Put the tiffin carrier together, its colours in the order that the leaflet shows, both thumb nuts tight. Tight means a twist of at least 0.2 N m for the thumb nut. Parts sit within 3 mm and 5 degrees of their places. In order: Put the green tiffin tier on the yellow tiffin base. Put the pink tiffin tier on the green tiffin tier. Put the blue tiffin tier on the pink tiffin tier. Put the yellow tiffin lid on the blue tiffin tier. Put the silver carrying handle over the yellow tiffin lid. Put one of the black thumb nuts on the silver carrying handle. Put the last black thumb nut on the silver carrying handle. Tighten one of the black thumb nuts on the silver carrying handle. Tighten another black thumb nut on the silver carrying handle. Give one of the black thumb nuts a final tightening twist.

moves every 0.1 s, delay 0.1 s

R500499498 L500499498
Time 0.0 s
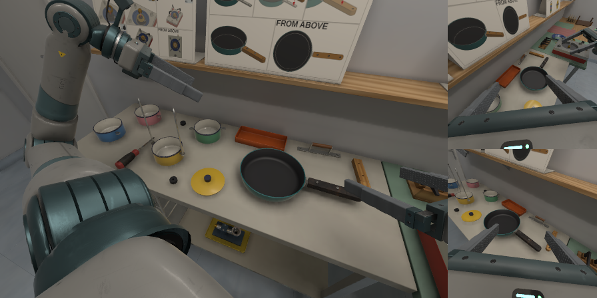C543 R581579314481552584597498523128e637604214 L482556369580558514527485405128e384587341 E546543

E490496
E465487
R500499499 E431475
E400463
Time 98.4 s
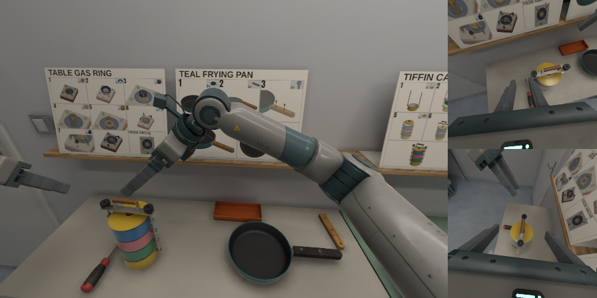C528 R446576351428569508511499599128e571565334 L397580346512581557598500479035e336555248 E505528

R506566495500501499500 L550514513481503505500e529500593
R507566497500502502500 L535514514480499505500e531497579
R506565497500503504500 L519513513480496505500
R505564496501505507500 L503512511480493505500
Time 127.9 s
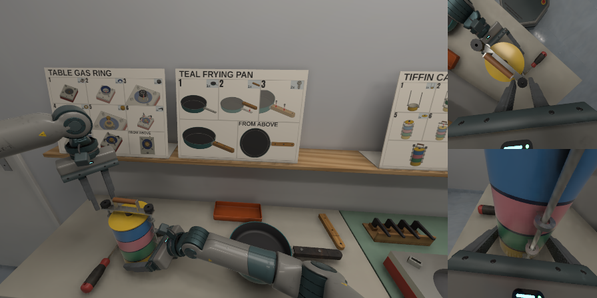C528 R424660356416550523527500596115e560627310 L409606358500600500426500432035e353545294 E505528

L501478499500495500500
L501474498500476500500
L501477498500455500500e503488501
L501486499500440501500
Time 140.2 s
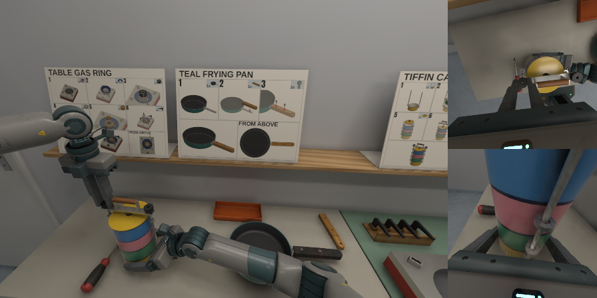C528 R424660356416549523527500596115e560627310 L409606358500600500595500469025e354539293 E505528

L501498499500565500500
L501498499500566500500
L501498499500566500500e501502502
L501498499500566500500
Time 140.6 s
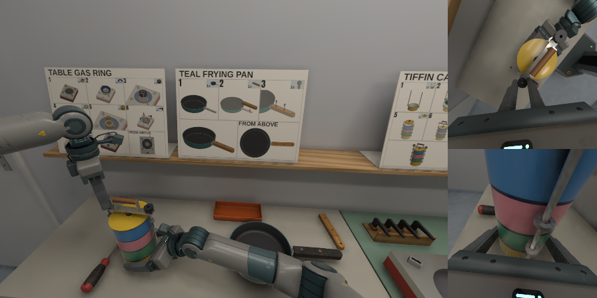C528 R424660356416549523527500596115e560627310 L409606358500600500552500415025e353541294 E505528

L501498499500565500500
L501498499500565500500e501502502
L501498499500566500500
L501498499500561500500
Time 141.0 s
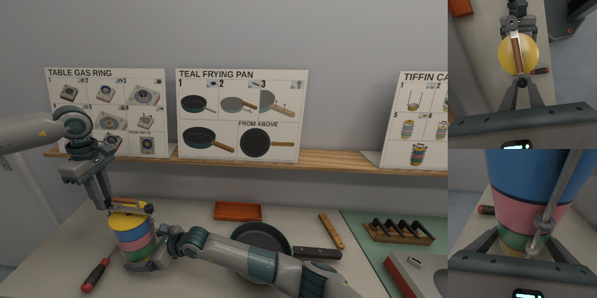C528 R424660356416549523527500596115e560627310 L409606358500600500475500403025e353542294 E505528

L501498499500541500500
L501498499500520500500
hold
hold
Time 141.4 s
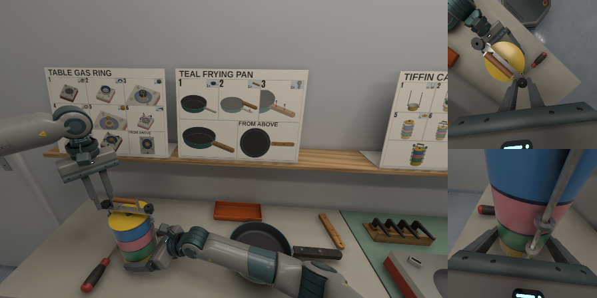C528 R424660356416549523527500596115e560627310 L409606358500600500427500432025e353543294 E505528

hold
L501498499501500500515
L501498499501500500510
hold
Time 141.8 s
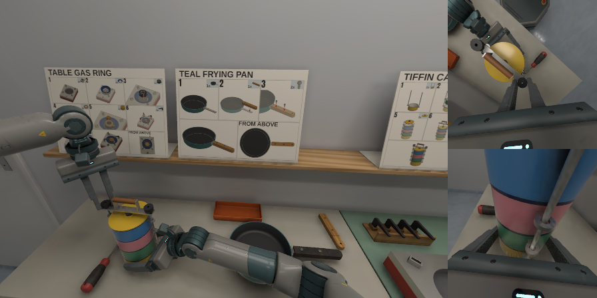C528 R424660356416549523527500596115e560627310 L409606358500600500427500432040e353543294 E505528

hold
L501497499
L501488498
L501478498
L502471498e504487502
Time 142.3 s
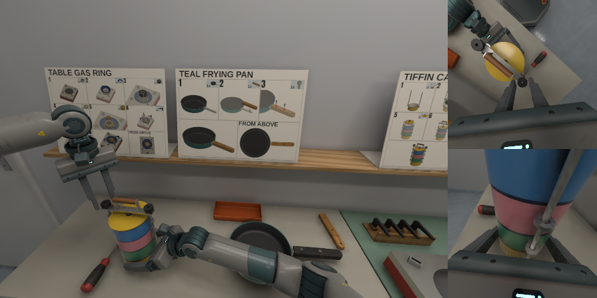C528 R424660356416549523527500596115e560627310 L409604358500600501427501432035e353542293 E505528

L502472499500495501500
L503480499500475500500
L505490499500454500500
L508497498500440500500e504494504
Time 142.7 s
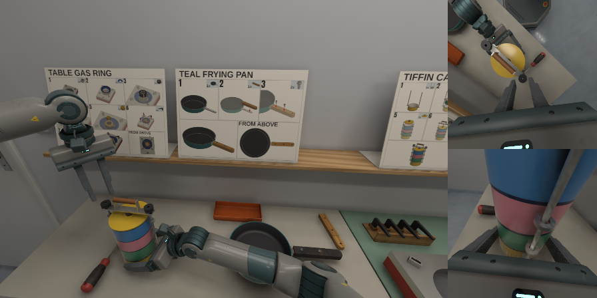C528 R424660356416549523527500596115e560627310 L410596358500600501439500421035e354538294 E505528

L512499497500436500500e506493506
L517499496500436500500e507490507
L520499496500436500500e509487508
L523499495500438500500e510486509
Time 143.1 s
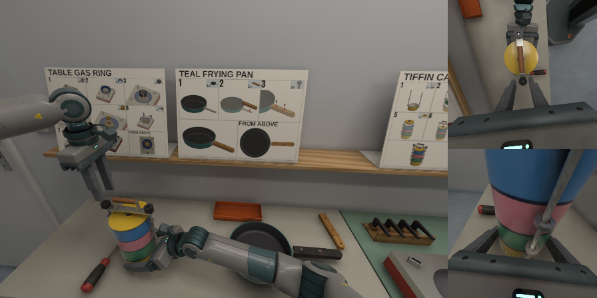C528 R424660356416549523527500596115e560627310 L414596357500600500511500401035e356535296 E505528

L524498495500438500500e511488510
L526498495500439499500e512489511
L527499495501439499500e513489512
L529499495501440500500e514489513
